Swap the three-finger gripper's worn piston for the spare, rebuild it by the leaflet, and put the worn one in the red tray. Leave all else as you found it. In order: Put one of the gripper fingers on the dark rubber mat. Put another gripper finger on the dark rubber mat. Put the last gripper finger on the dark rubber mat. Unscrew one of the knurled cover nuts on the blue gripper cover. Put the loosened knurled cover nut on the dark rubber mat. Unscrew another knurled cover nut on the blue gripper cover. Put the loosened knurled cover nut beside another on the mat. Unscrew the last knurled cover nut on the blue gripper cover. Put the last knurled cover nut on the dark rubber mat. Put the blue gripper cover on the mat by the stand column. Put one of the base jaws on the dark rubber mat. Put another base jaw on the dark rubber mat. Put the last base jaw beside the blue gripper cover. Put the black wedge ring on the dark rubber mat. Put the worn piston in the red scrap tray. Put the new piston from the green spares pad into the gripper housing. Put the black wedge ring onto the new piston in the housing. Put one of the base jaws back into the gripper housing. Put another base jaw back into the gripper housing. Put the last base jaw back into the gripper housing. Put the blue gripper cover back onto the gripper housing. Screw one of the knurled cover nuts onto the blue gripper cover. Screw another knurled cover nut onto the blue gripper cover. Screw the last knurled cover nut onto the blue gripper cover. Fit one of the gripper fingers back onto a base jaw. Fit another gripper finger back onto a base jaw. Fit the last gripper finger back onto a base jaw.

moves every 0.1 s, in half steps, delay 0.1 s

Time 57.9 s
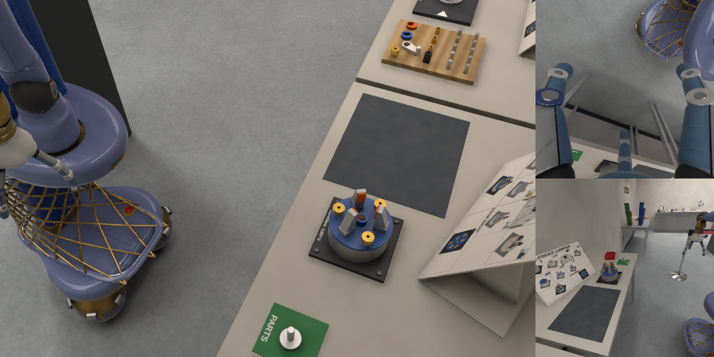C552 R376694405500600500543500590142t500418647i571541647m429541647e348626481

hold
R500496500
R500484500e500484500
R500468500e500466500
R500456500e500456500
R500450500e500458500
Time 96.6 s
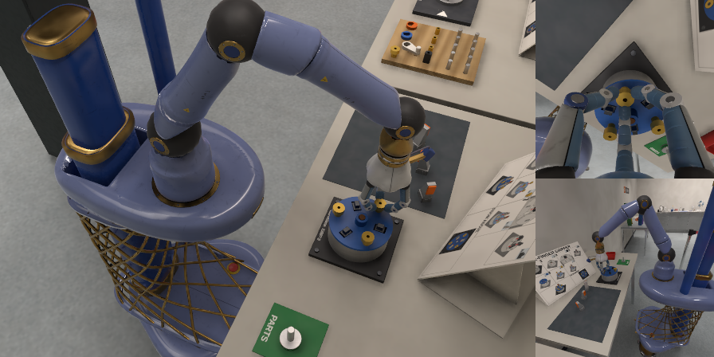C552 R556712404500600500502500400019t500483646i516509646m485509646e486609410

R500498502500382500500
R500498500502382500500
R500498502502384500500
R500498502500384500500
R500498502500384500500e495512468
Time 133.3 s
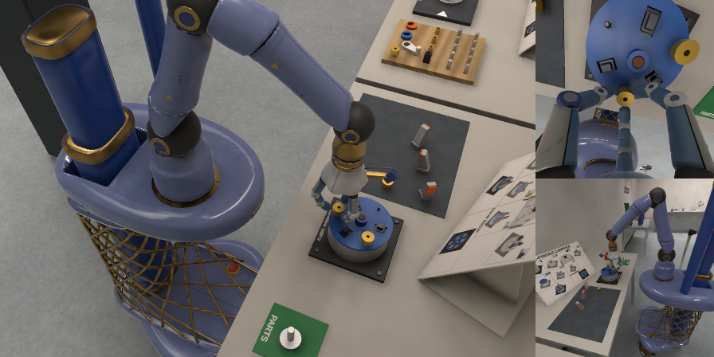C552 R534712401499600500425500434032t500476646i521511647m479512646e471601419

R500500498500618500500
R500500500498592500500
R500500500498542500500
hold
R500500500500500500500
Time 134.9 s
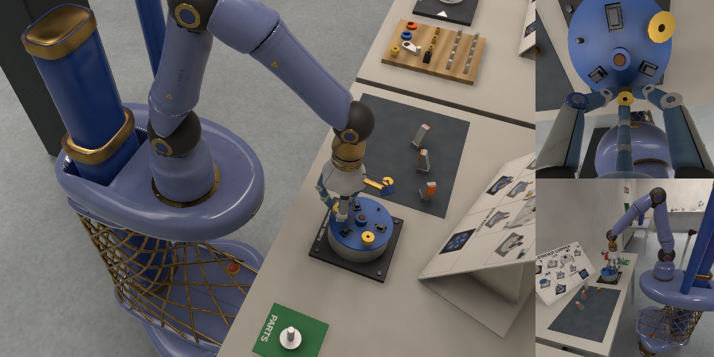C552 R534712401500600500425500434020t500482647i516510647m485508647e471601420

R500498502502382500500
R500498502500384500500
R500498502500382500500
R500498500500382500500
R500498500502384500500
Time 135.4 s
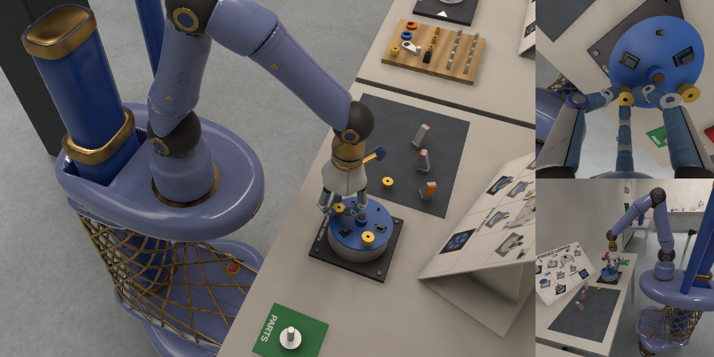C552 R534712401500600500527500404019t500483646i516510647m485509647e470601418

R500498502502384500500
R500498502500382500500
R500498502500382500500
R500498502500382500500i485487491e496502484
R500498502500382500500
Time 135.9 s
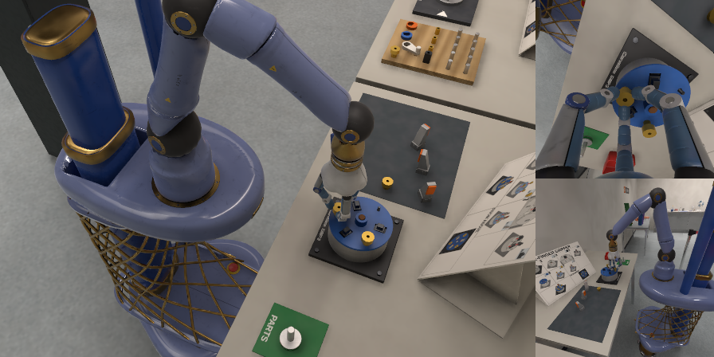C552 R534712401500600500596500471019t500483646i515510647m484508647e470601416

R500498502500384500500
R500498502500382502500
R500498502500384502500
R500498502500384500500
R500498502500382500500i486488491m518493490
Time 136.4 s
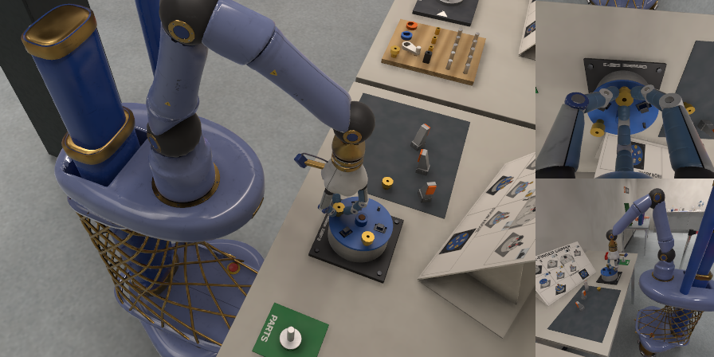C552 R534712401500600500560500580019t500482647i515509647m484508646e469602412

R500498502500382500500
R500498502500382500500
R498498502500384500500
R500498502500384500500
R500498502500382500500
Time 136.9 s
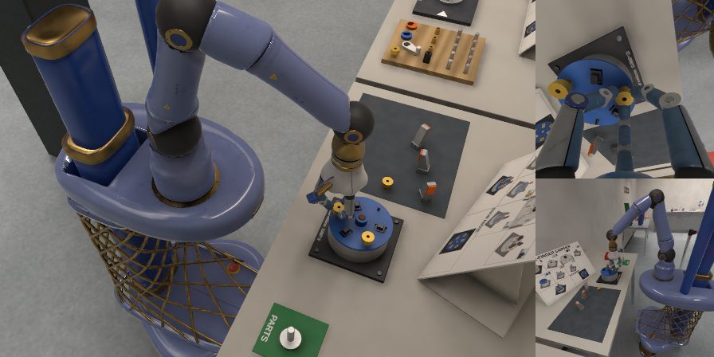C552 R534712401500600500465500594019t500482647i516508647m485508646e468602410

R500498502500410500500i484489491m516493491
R498498502500458500500
R500498502500490500500
hold
hold
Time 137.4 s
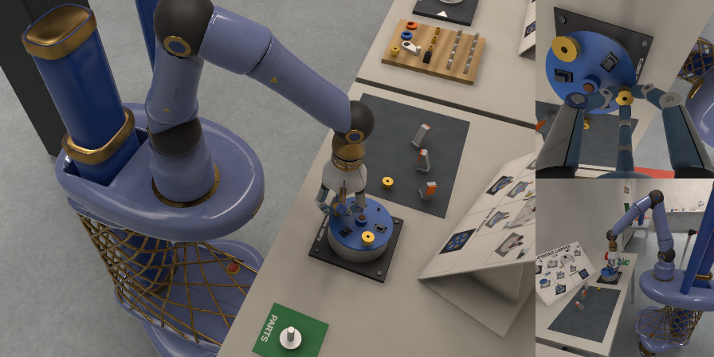C552 R534712401500600500423500563019t500482647i517508647m486509646e467603407

Rt500507497i491495496m507496496
R498498500500506500500t500499500i499500500m500499500
R498498500500520500500i501500500m499500500
R500498500500538498500t500499500i501501500m499501500
R500500500500570498500t500499500i502501500m498501500
R500500500500602500500t500498500i502502500m498501500
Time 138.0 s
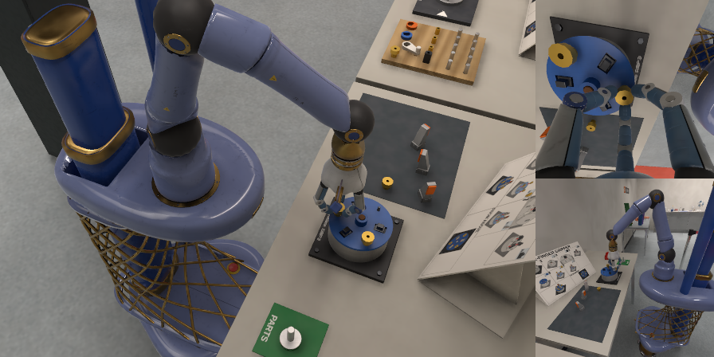C552 R534712401501600500438501579024t500480647i518509647m484510646e467602409

R500500500502616500500t500496500i503502500m496502500
R498498500500616500500t500497499i502502499m496502500
R498498500500618500500
R500500500500616500500t500500499
R502500500500616500500i500501500
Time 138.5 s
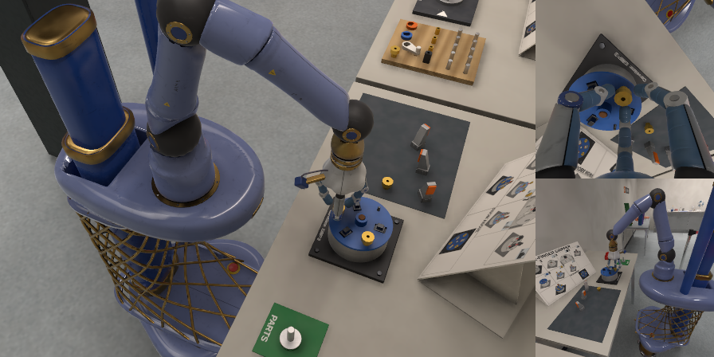C552 R534711402500600500531500595031t500475647i521511646m480512646e468602412

R500500500500618500500
R500500500500618500500
R500500498500618500500
R500500498500616500500
R500498500500618498500
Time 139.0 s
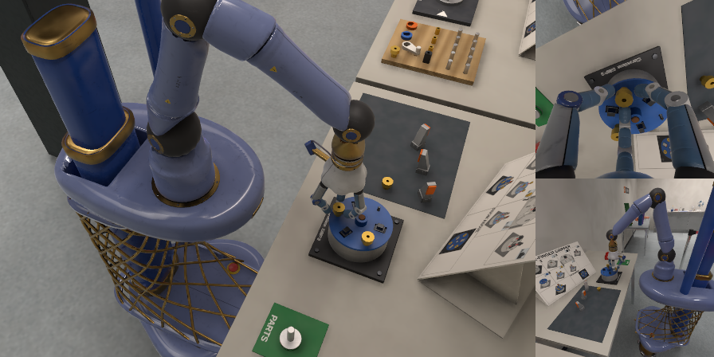C552 R534712401500600500599500514032t500476646i521512646m480512646e469602415

R500498500500618498500
R500500500500618500500
R500500500500618500500
R500500500500618500500e500500500
R500500500500618500500
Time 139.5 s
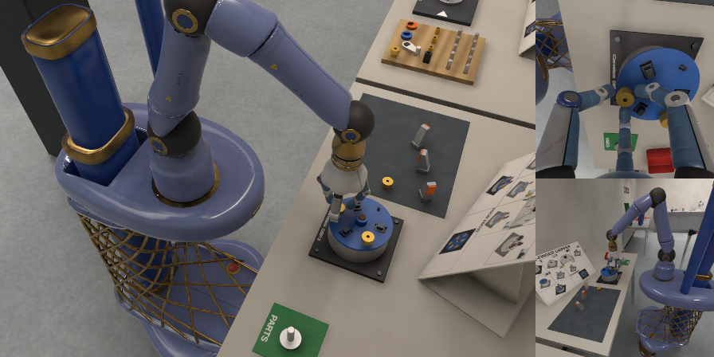C552 R534712401500600500556500417032t500476646i521512646m480512646e470601418

R500500498500618498500
R500500500500616498500
R498498500500616500500
R500498500500616500500
R500500500500618500500
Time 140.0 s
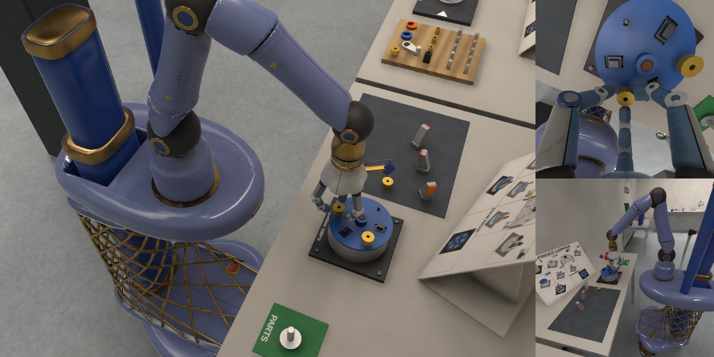C552 R534712401500600500451500413032t500476646i521512646m480512646e470601419

R500500500500618500500
R500500500500610500500
R500500500498568500500
R500500500498524500500
hold
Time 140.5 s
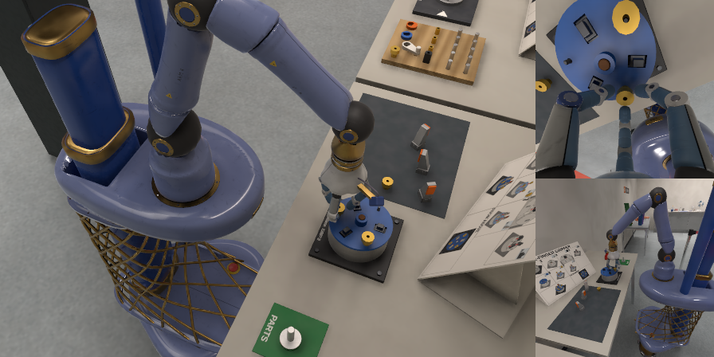C552 R534712401500600500400500491032t500476646i521512646m480512646e471601421

hold
R498498500500498500500t500502500i498499500m502499500
R498498500500496500500t500504500i496498500m504498500
R500500500500494500500
R502500500500492500500t500504500i496498500m504497500
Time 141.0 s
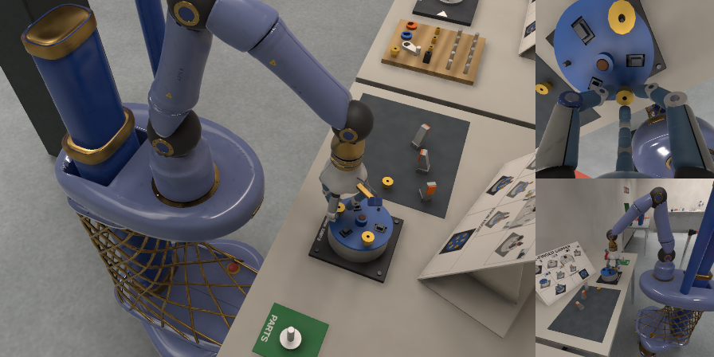C552 R534711401500600500400500491029t500478646i519511646m481511646e471601421

R500500500500482500500t500504500i496497500m504497500
R500500500500464500500t500504500i500499500m504497500
R500500500500430500500t500499500m502499500
R500500500500400500500t500504498i493495497m506497497
R500500500500388502500t500509496i486491493m512494493
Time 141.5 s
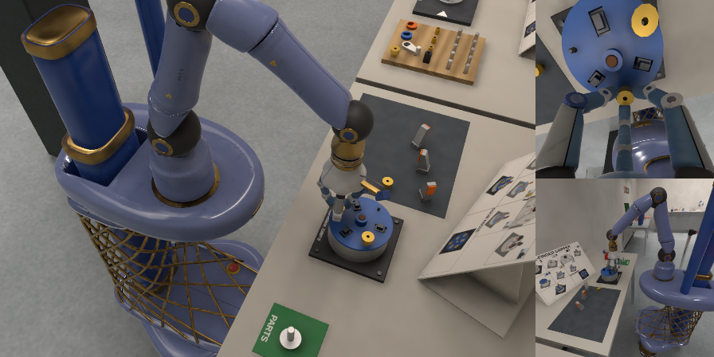C552 R534712401500600500413500451023t500480647i518511647m484509647e470601420

R500500498500382502500t500514494i482489490m517492490
R500500500502382500500t500512494
R500498500502382500500
R500498500500384500500i485488491m517495491
R502498500500382500500t500510495
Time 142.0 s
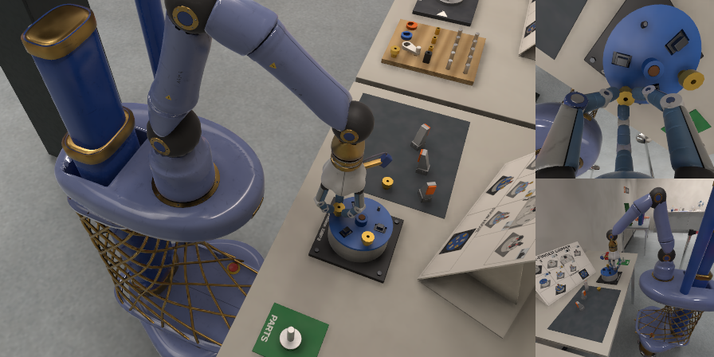C552 R534712401500600500504500400019t500483646i515511646m485506646e470601418

R502498500500382500500i485487491
R502498500500384500500
R502498502500382500500e496500486
R500500502500384500500m518496491
R500500502500384502500
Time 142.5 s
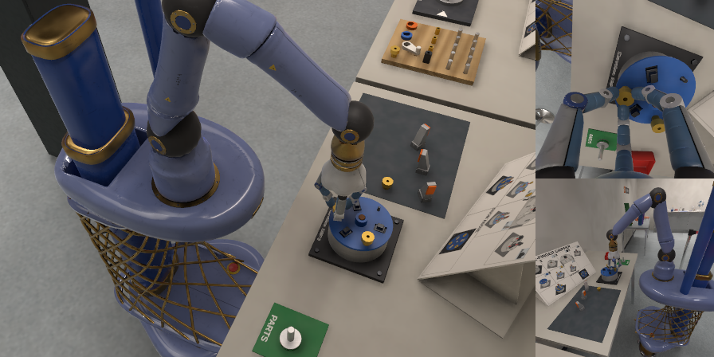C552 R534712401500600500592500460019t500483646i515510646m484506646e469601416

R500498502500384502500
R500498502500382500500
R500500504500382500500
R500500504500384502500t500511495i486487491m519497491
R500498504500382502500
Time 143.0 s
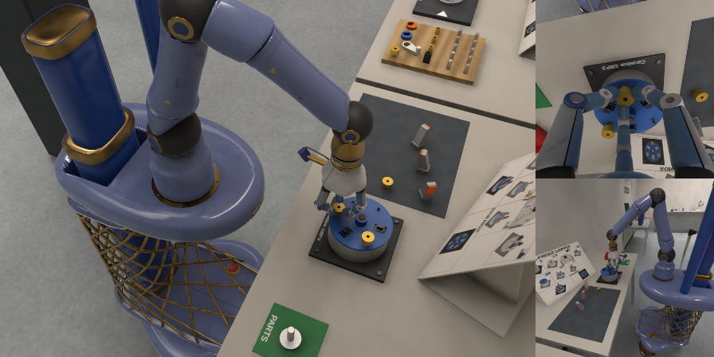C552 R534712401500600500576500565019t500482646i515510646m485507646e469602413

R498500504500382500500
R498500502500382500500
R498500502500384500500
R498500502500384500500e495504478
R498500502500382502500
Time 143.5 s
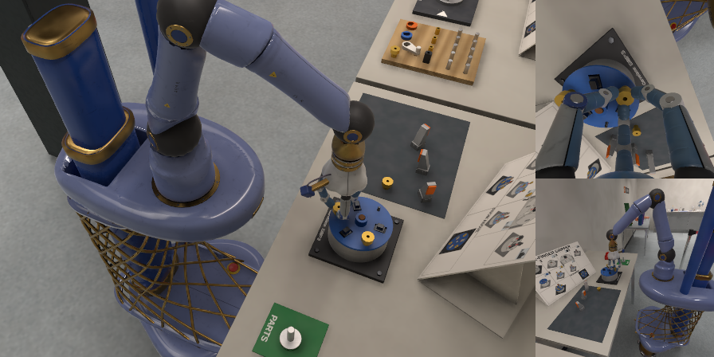C552 R534712401501600500476500597019t500482646i516509646m486507646e468602409

R498500502500390502500i485489491m518498492
R498500502500432500500
hold
R498500500500496500500
hold
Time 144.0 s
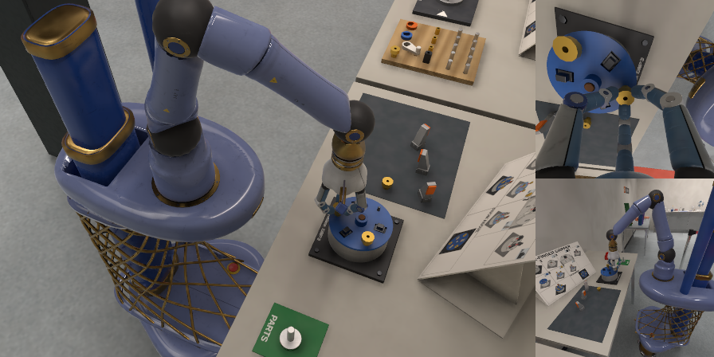C552 R534712401500600500423500564019t500482646i517509646m487508646e467603406

hold
R498500500500504500500t500509496i487492493m512497494
R498500500500508500500t500503499i496497498m504499498
R498500500500520500500t500499500i501500500m499500500
R498500500500538500500t500499500i501501500m499501500
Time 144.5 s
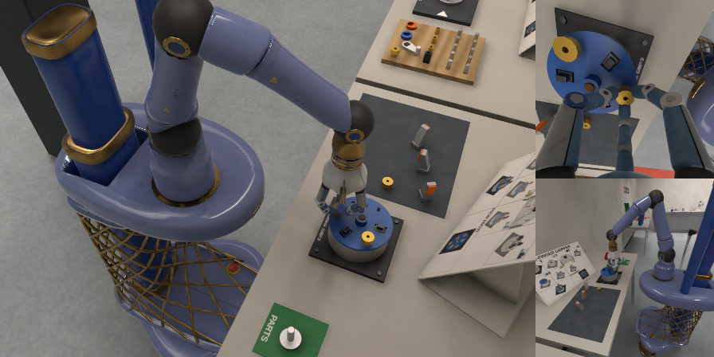C552 R534712401500600500424500565020t500482646i517509647m486508646e467603406

R498500500502570500500t500498500i501501500m499501500
R498500500502600500500t500498500i501502500m498501500
R498500500500614500500t500498500i502502500m497501500
R500500498500618500500
R500498498500618500500t500499499m498501499
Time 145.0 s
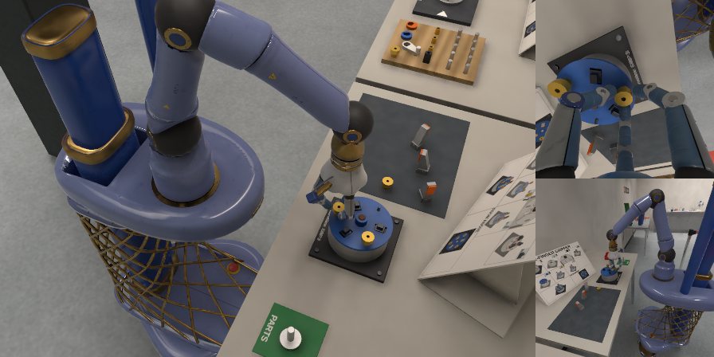C552 R534712401500600500487500599027t500478647i519511647m483510646e468602410

R500498500500618500500m498502500
R500500502500618500500
R500500500500618500500
R500500498500616500500t500500501m499500501
R500500498500616500500t500499501
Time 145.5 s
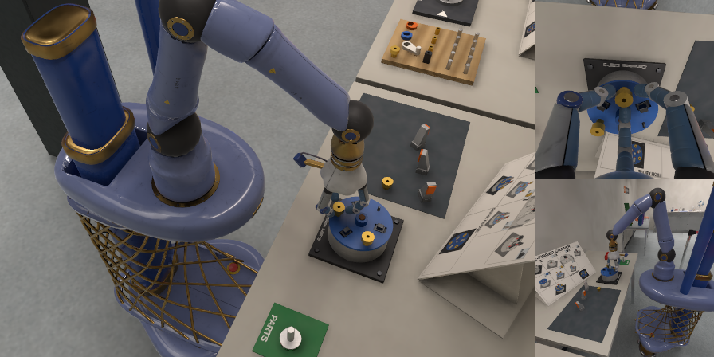C552 R534712401500600500589500546030t500477646i521511647m481512646e469601415

R500500500500618500500
R500500500500616500500m499500500
R500500500500618500500
R500498500500616500500
R500498500500618498500
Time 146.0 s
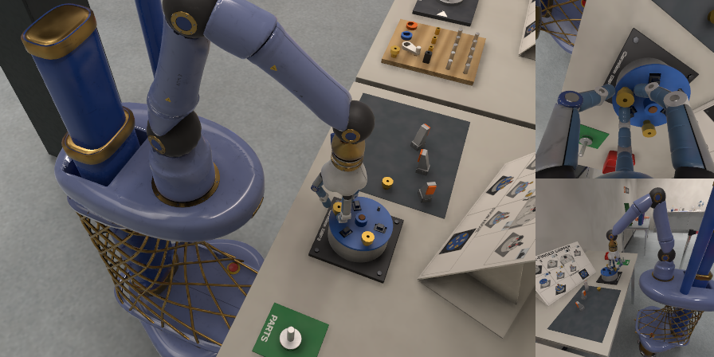C552 R534712401499600500580500441031t500476647i521511647m479511647e470601417

R500500500500618498500
R500500500500618500500
R500500500500616500500
R500500500500618500500
R500500500500618500500
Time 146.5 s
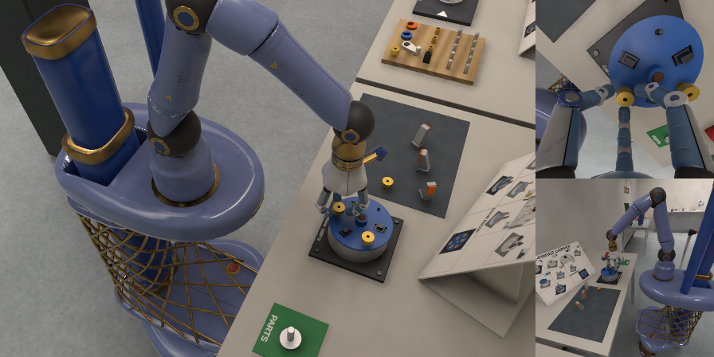C552 R534712401500600500482500402032t500476647i521511647m479512647e471601419

R500500500500616500500
R500500500500618500500e498500500
R500498500498618500500
R500498498498608500500
R500500500500566500500
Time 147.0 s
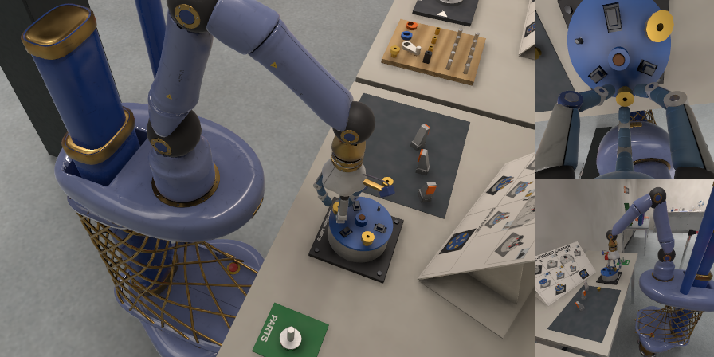C552 R534712401500600500407500463032t500476647i521511647m479512647e471601420

R500500500500524500500
hold
hold
R498500500500498500500t500503500i497499500m503499500
R498500500500496500500t500505500i495498500m505498500
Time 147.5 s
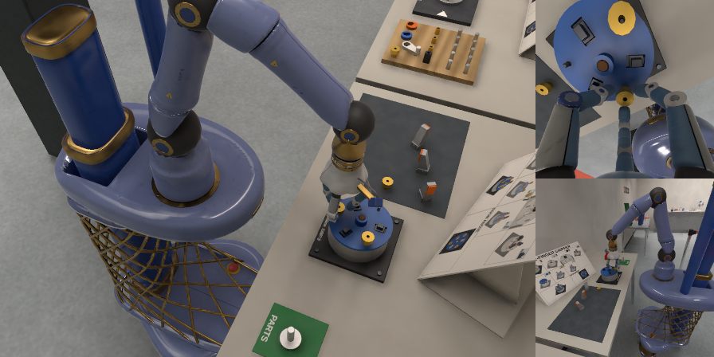C552 R534712401500600500400500492032t500476647i521511647m479512647e471601420

R500500500500494500500t500505500
R500500500500492500500t500505500i495497500m505497500
R500500500500482500500t500499500i495497500m505497500
R500500500500464500500i499499500m505497500
R500500500500430500500t500506497i493496496m506497496
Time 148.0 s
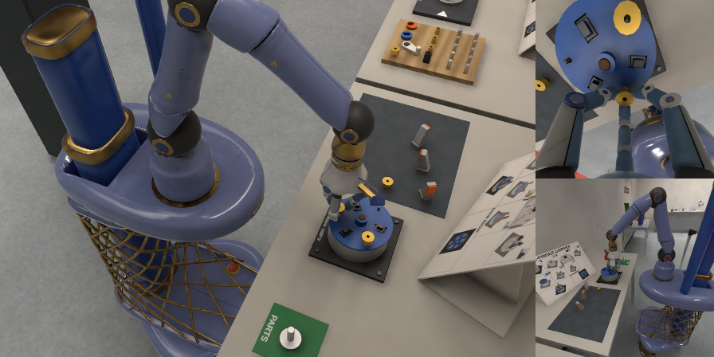C552 R534712401500600500402500480022t500480647i516510648m484508648e471601420

R502500500500400500500t500512495i487492492m512494492
R502500498502386500500t500515494i482489489m517492489
R500498500502384500500i483488490
R500498500500382500500t500512495i484487490m518493491
R500498500500382500500
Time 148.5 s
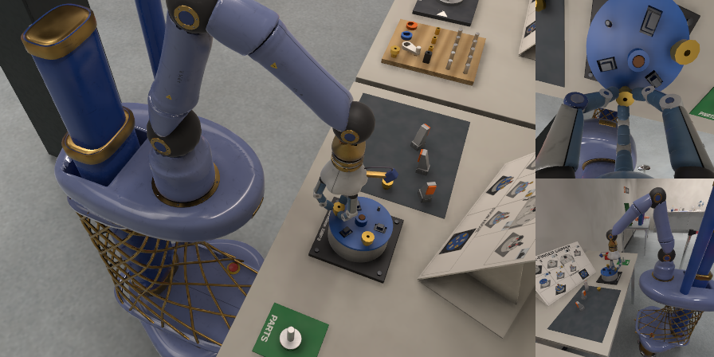C552 R534712401500600500451500413019t500483646i514511647m484507646e471601419

R500498500502382500500
R502498500502382500500
R502498502500382500500
R502498502500384500500
R500498502500384500500
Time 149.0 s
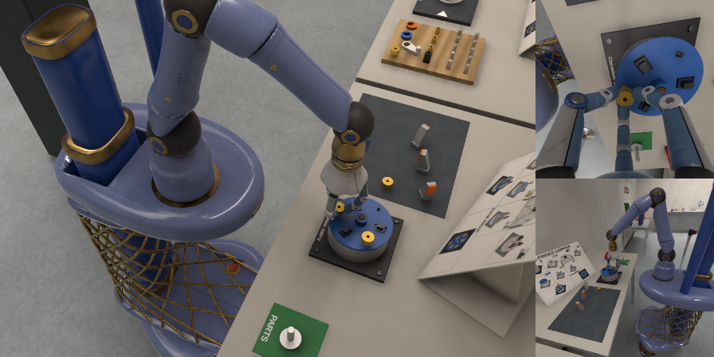C552 R534712401500600500565500424019t500483646i514511647m484507646e470601417

R500498502500382500500m519494490
R500498502500382500500
R500498502500382500500
R500498504500382502500e496502484
R500498504500384502500
